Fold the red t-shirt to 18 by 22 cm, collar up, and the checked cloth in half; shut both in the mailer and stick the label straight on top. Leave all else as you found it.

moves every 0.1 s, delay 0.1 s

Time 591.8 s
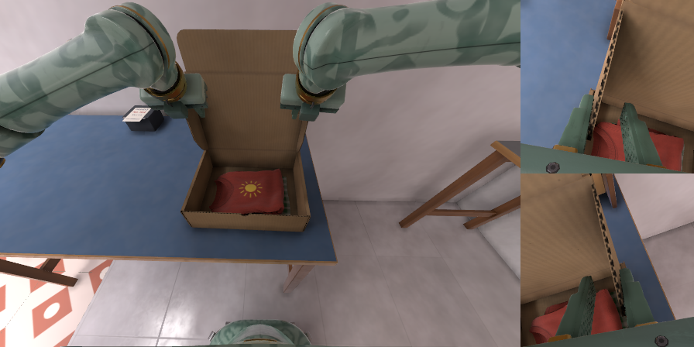C549 R528560353508579561599500486027e592507297 L460560356497578562600499506029e397538296 E500549

R501499514 L501499513 B485504497
R501499515500499500500 L501499514 B485504497
R501500516 L501500515 B484504497
R501500516 L501499515501499500500 B483504497
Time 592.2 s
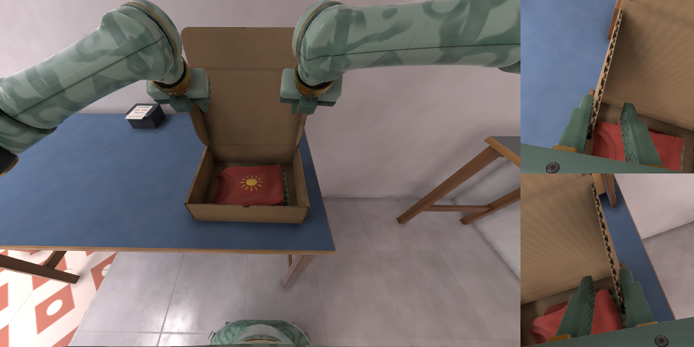C549 R528560360508579561599500487027e591509299 L461560362496579562600500507029e400539298 E500549

R501499516 L502499515 B483504497
R501499516501499501500 L502498515 B483504497
R501499516 L501498514 B483504497
R501499516500499500500 L501499514500499499500 B483505497
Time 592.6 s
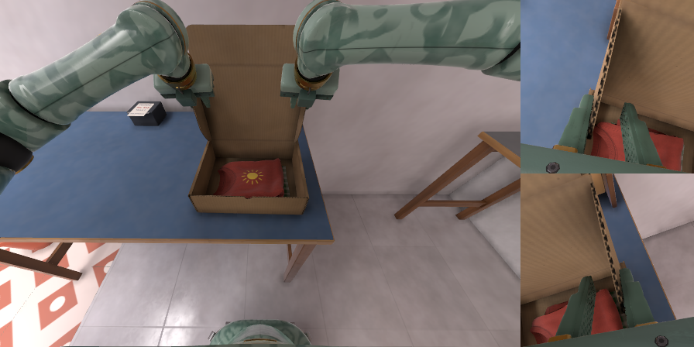C549 R529560367507579562599501487027e589511300 L461560369495578562600500508029e404540300 E500549

R501499516 L501499514 B484505497
R500499515 L501499514 B484504497
R501499515 L501499514 B485504497
R501499514501499500500 L501499512501499501500 B486504497
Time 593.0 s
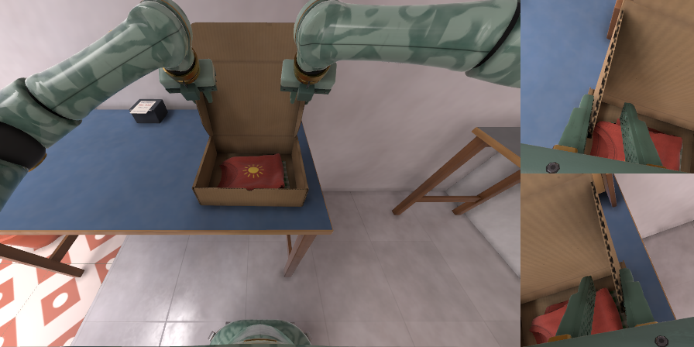C549 R529560374507579561599500488026e587514302 L461560375495579561600499509029e407540302 E500549

R500499513 L501499512 B486503497
R500500512 L501499511 B487503498
R501499510 L502499509 B489503498
R501499510 L500499509 B490503498
